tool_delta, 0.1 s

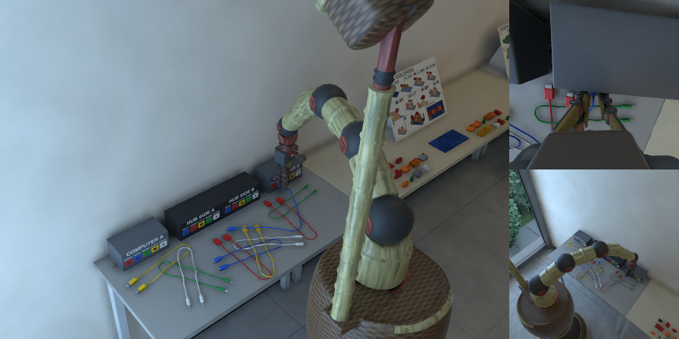R 156 1377 1716, 0 100 0, 66 0 75, 15. Base. Camera 1423, 2 61 79, 100 -3 0

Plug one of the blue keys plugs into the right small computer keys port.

R499500500500500500494 B500500500
